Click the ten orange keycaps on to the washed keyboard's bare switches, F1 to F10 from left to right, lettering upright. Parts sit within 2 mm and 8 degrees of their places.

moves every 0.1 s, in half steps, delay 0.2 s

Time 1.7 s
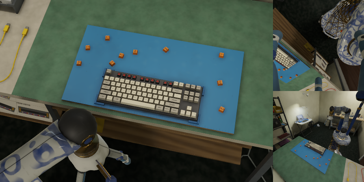C562 R468736324500600500401500486142t500418647i571541647m429541647e403683277

hold
B501497498
B505490492
B510480485
B515470478
B519461472
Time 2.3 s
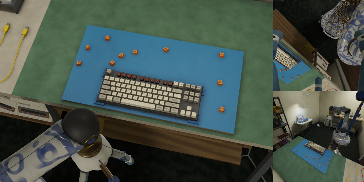C562 R473736325500600500401500489142t500418647i571541647m429541647e406683280

B522454466
B524448462
B526444459
B527442457
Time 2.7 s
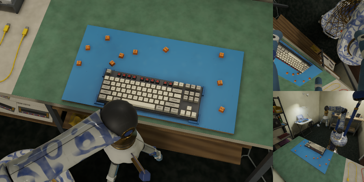C562 R495736329500600500400500499142t500418647i571541647m429541647e424683291

B527441457
B526444459
B525447461
B522452465
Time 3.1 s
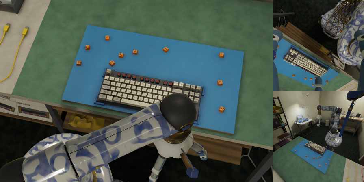C562 R526736331500600500401500513142t500418647i571541647m429541647e447683302

B519459470
B516468476
B512477483
B506488491
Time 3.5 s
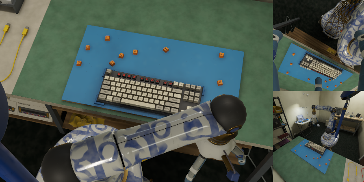C562 R544736330500600500402500522142t500418647i571541647m429541647e465683309

hold
hold
hold
hold
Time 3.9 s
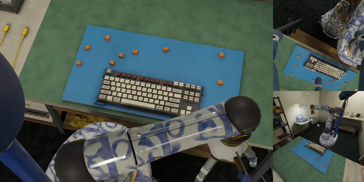C562 R546736329500600500403500523142t500418647i571541647m429541647e468683309

hold
hold
R502498505
R507494532499500497500
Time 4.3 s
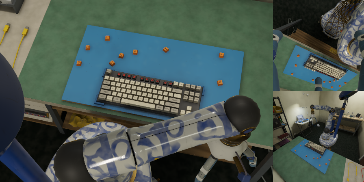C562 R546736330500600500403500523142t500418647i571541647m429541647e468683309

R513488586495502491500
R512484649495502487500
R497488710496500485500
R461502758499498484500
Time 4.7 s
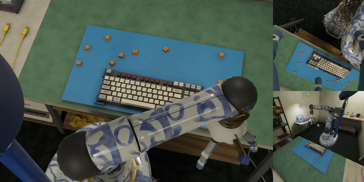C562 R548734348506600497403506523142t500418647i571541647m429541647e471680317

R407524790504498486500
R345552794510496493500
R291576764512496503500
R251592713510498511500
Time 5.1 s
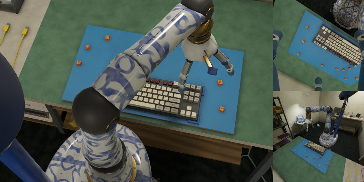C562 R530739409515599497404516522142t500418647i571541647m429541647e476677342

R243594649508498517500
R264584589504500520500
R309566545502500519500
R375544517502500514500e488510530
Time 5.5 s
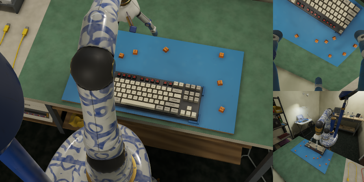C562 R471760445505600499403505522142t500418647i571541647m429541647e471680365

R441520503
R487504500502500505500
hold
hold
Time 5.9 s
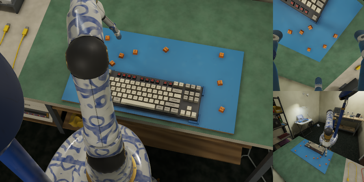C562 R459765447501600500402501522142t500418647i571541647m429541647e469682369

hold
hold
R502498501
hold
hold
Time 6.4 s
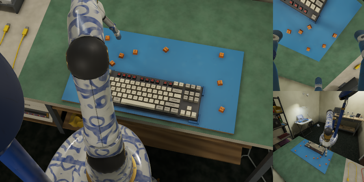C562 R459764447500600500402500522142t500418647i571541647m429541647e469681368

R503500499
R509500500500504500500t500506500i495497500m505497500
R522500501500510500500t500512500i490494500m510494500
R552500502500524500500t500511500i490494500m510494500
R584498504500540500500t500509500i491495500m509495500
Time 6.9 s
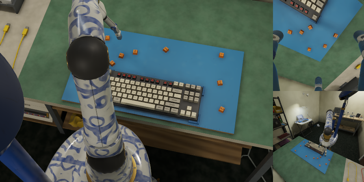C562 R463765447500600500404500528130t500427647i563537647m437537647e470681368

R610498505500550500500t500506500i491495500m509495500
R622500504500556500500t500505500i491495500m509495500
R628500505498560499500t500505500i491495500m509495500
R628500505498560499500t500507500i491495500m509495500
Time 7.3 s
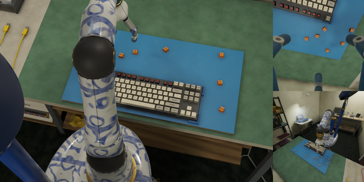C562 R484764448499600500419499558111t500435647i554531647m446531647e474682369

R627500506501560498500t500508500i491495500m509494500
R627500506501560498500t500508500i490494500m510494500
R628500505501558498500t500508500i490494500m510494500
R628502505501558498500t500508500i490494500m510494500
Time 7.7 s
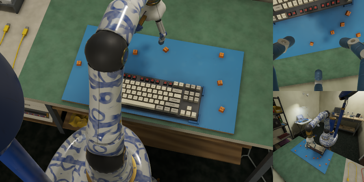C562 R513764449499600500454500589089t500443647i543525647m457525647e481685376

R628510505501560498500t500508500i490494500m511494500
R625518506501558498500t500508500i489494500m511494500
R613528504501552498500t500511500i489494500m511494500
R596534503501544498500t500512500i489493500m511494500
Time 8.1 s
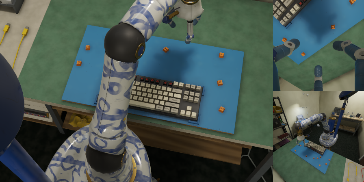C562 R545767450499600500503500600060t500454647i530517647m470517647e492693386

R563526503501530498500t500513499i489494499m511494499
R531516504501516498500t500513499i494497499m506497499
R510506502t500513500i495497500m505497500
Rt500512500
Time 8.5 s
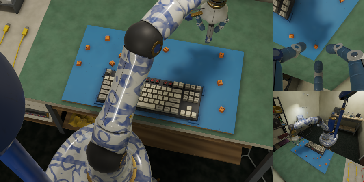C562 R556772450500600500522500598035t500468646i520512647m481511647e500700392

Rt500504499i491495497m509495497
Rt500501500i499500500m501500500
Rt500502500
hold
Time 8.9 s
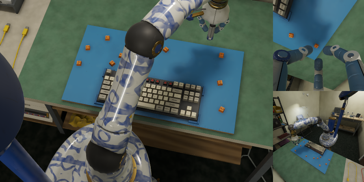C562 R557772450500600500522500597020t500478646i514508645m486508645e500700392

R498500499t500502500
Ri501500500m499500500
hold
hold
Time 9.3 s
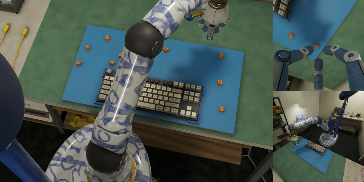C562 R556772450500600500522500598023t500480646i517510647m483510647e500700392

R491502500500502500500
R478508501500506500500
R451520501500512500500
R423532504500518500500e449478496
R401540504500522500500
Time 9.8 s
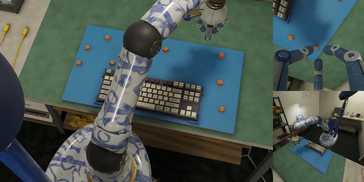C562 R553774450500600500525500597023t500480646i517510647m483510647e496698391

R387546505499524502500
R383548505499526502500
R383548505500528500500
R385548506500526500500
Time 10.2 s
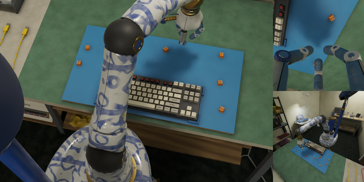C562 R530783452500600500542500591023t500480646i517510647m483510647e483693389

R385550506499526502500
R385548506499526502500
R386548504500526500500
R396544505500524500500
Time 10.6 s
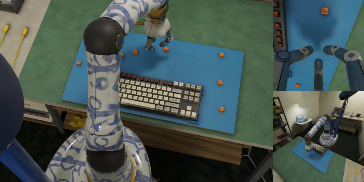C562 R501796453500600500562500579023t500480646i517510647m483510647e472692389

R412536503499520502500
R442524502499514502500
R471510502
R489504499
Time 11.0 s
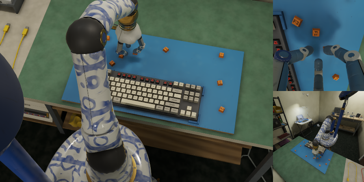C562 R482804454500600500573500568023t500480646i517510647m483510647e463694391

hold
hold
hold
R502500501500502500500
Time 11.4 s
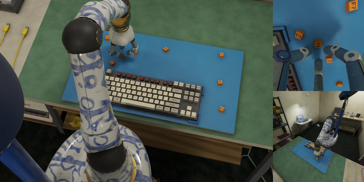C562 R481805454500600500573500568023t500480646i517510647m483510647e463694391

hold
R498510499
R499522497500502500500
R499526497
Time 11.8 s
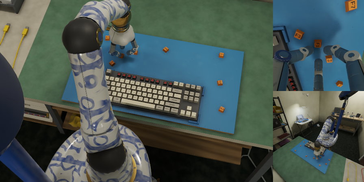C562 R481805454500600500574500567023t500480646i517510647m483510647e463694391

R500522500
R500516500e491508509
R500512500
hold
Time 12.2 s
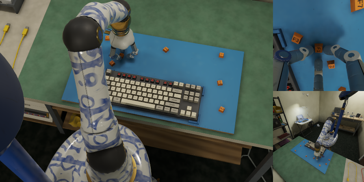C562 R481811454500600500575500567023t500480646i517510647m483510647e462696394

R500502500
hold
hold
Rt500505500i496498500m504498500
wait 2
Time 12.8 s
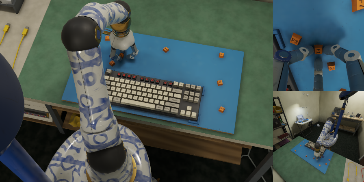C562 R481811454500600500575500567022t500481646i517509647m483509647e461697394

Rt500505500i495498500m505497500
Rt500499500i499500500m505497500
Rt500499500m506497500
Ri500500499m507496499
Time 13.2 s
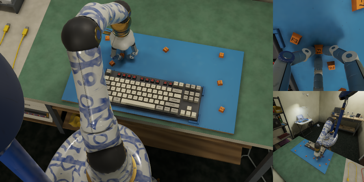C562 R481811454500600500575500567017t500484647i515509647m485508648e461696394

Rm507496499
Rm508496499
Rm508496498
Rm509495498
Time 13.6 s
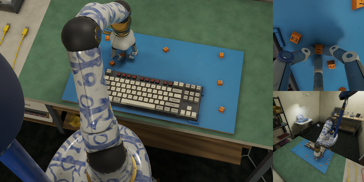C562 R481810454501600500575500567017t500483647i515509647m487507649e461696394

Rm510495498
Rt500504498i496497498m510495495
Rt500505498i495497498
R493504501m510495494
R498490495m503498498
R496476485i497496498
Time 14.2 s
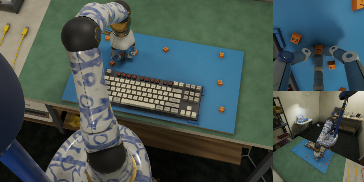C562 R481811454501600500575500567008t500485646i513509646m495503646e461697394

R490458469500496500500m501499499
R486450449500494500500
R481452436500492500500
R481470432500492500500
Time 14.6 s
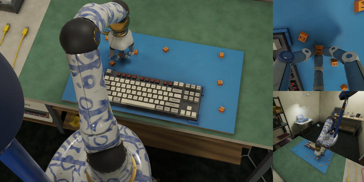C562 R479805449500600500573500568008t500485646i513509646m495503645e462690385

R483494437498492499500
R487508452498494499500
R491510472
R495508487
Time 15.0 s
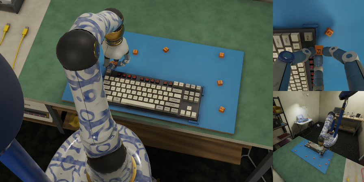C562 R475800435500600501569499572008t500485646i513509646m495503645e463684373

R499504497497498501500
hold
hold
hold
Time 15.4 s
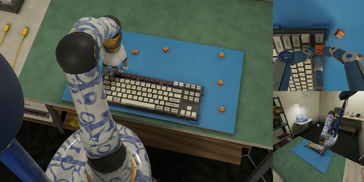C562 R474801433500600500568500573008t500485646i513509646m495503645e463684373

R500504500
R500508500500496500500i497495498m501500500
R501510498
R501508498
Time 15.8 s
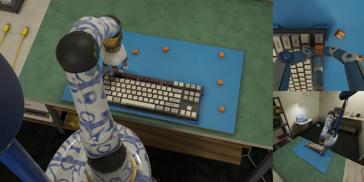C562 R474803432500600500567500574008t500485646i513508646m495503645e463684374

R500506500
hold
hold
hold
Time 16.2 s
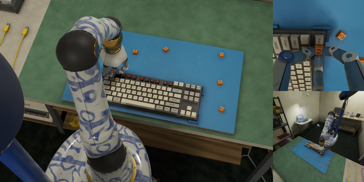C562 R474804432500600500567500574008t500485646i514508646m495503646e463685375

Rt500502499i498498499
Rt500501500i499500500m501500500
Rt500499500i501500500m499501500
Rt500498500i502501500m498501500
Rt500497500i502501500m497501500
Ri502501500m497501500
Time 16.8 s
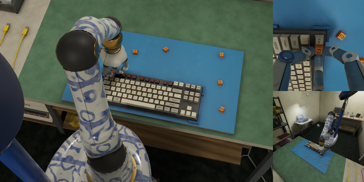C562 R474804432500600500567500574011t500484647i515509647m494504646e463684375

Rt500498500m498501500
Ri500499500
Rt500498500i498499500
R500496500
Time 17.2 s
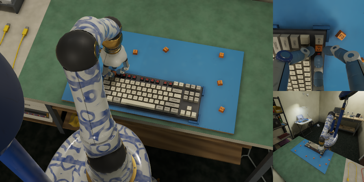C562 R474804432500600500567500574015t500482646i516510647m492505646e463684375

R500492500
R500488500m499501500
R500486500t500501501i501500500m494504501
R500486500t500502500
R500490500t500501500m494503501
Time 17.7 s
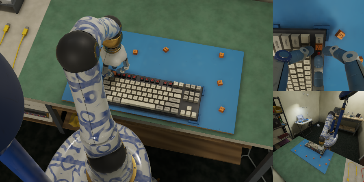C562 R474802432500600500567500574015t500481646i514509647m491505646e463684373

R500494500
hold
hold
hold
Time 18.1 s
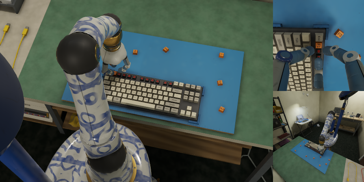C562 R474800432500600500567500574020t500482646i515509647m485509647e463683372

R496514500500502500500
R492524498500504500500
R496522500500504500500
R498514499
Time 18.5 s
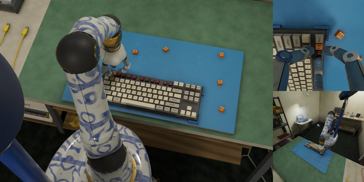C562 R473803432500600500568500573020t500482646i515509647m484509647e462684374

R500510500
hold
R498504499t500496502
hold
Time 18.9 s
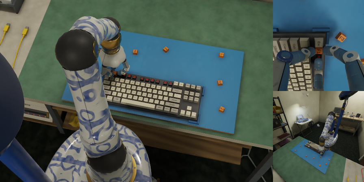C562 R473805433500600500569500573018t500485645i515509647m484509647e462685376

Rt500495503
Rt500494503
R499502497t500498502i498498500
Rt500503501i496497500
hold
Rt500504501i495498500
Rt500505500i495498500
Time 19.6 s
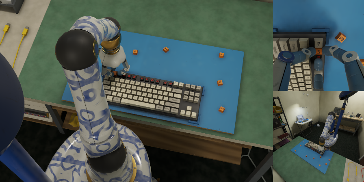C562 R473805433500600500569500573016t500487646i513507647m484510647e462685376

Rt500505500i495498500
Rt500506500i500499500
Rt500502499i497497498m503498499
Rt500502498i496497497m503497498
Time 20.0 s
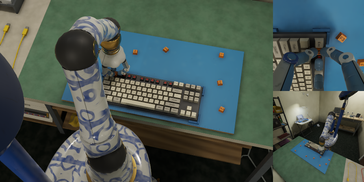C562 R473805432500600500569500573010t500491647i510507648m484510647e462685376

hold
R500498500i496497498
R500496500
R500494500
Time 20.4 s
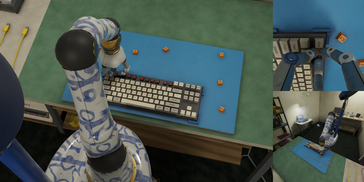C562 R473805432500600500569500573010t500491647i510506647m484509647e462685376

R501490498
R501488498m501500500
R500488500
R499490502
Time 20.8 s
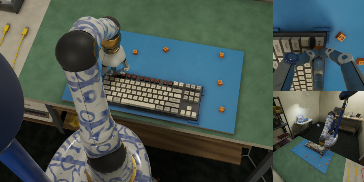C562 R473803432500600500569500573005t500493646i507505646m486507645e462684374

R500494500t500501501i499499501m499500502
Rt500503501i497498501m502499502
Ri496497500m503498501
Rm505497500
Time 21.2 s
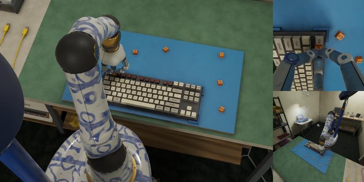C562 R473802432500600500569500573004t500493647i507505648m487507647e463684373

Rt500496499i502500499
Rt500490499i507503499m497502500
Rt500489499i511505499m493504500
Rt500490500
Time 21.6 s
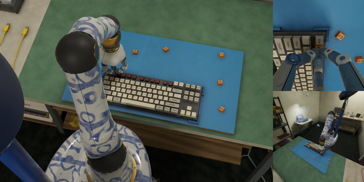C562 R473802432500600500569500573005t500490647i508505647m490506647e463684373

Rm495503500
hold
hold
hold
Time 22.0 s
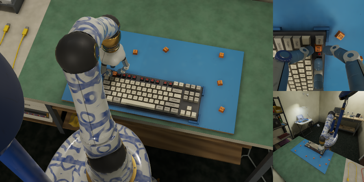C562 R473802432500600500569500573024t500480647i517510647m483510647e463684373

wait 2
R514506504
R523512507
R517512506
R506510501
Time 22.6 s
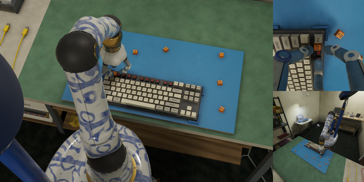C562 R476803433500600500569500573024t500480647i517510647m483510647e463685375

R500508500
R500504504
R501502507
R503502508
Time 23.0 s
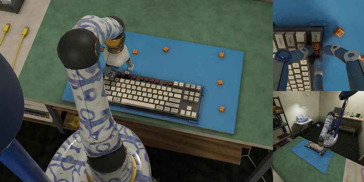C562 R476805434500600500569500573024t500480647i517510647m483510647e463685377

R503502508
R503500508
R502500505
hold
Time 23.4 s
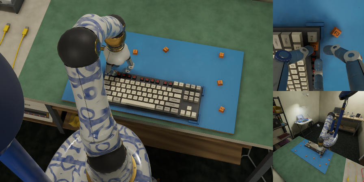C562 R477805436500600500569500573024t500480647i517510647m483510647e463686378

R499498497
R497494496500496500500t500501500
R495490497500476500500
R490488498500460500500
